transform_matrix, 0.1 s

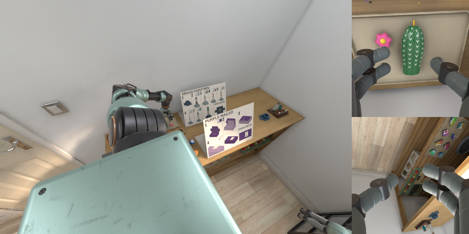R 568 -146 201, 20 37 -91, -44 86 25, 30, tips 0 -24 145, 12 23 146, -12 23 147. L 264 670 87, -6 1 -100, -99 11 6, 50, tips 0 34 145, 12 -33 146, -12 -33 146. Base. Head 66 49. Camera 86 74 823, 27 60 -75, 91 -41 0
right matrix: -0.878 -0.438 0.195 0.568 -0.348 0.862 0.367 -0.146 -0.329 0.255 -0.909 0.201; gripper: 0.030; thumb: 0.000 -0.024 0.145; index: 0.012 0.023 0.146; middle: -0.012 0.023 0.147
left matrix: -0.114 -0.991 -0.062 0.264 -0.993 0.114 0.010 0.670 -0.002 0.063 -0.998 0.087; gripper: 0.050; thumb: 0.000 0.034 0.145; index: 0.012 -0.033 0.146; middle: -0.012 -0.033 0.146
base: 0.000 0.000 0.000
head: 1.144 0.847

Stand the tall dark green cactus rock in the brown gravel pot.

right matrix: -0.878 -0.438 0.195 0.568 -0.348 0.862 0.368 -0.146 -0.329 0.255 -0.909 0.201
left matrix: -0.106 -0.994 -0.008 0.255 -0.994 0.106 0.002 0.693 -0.001 0.008 -1.000 0.079
head: 1.141 0.846
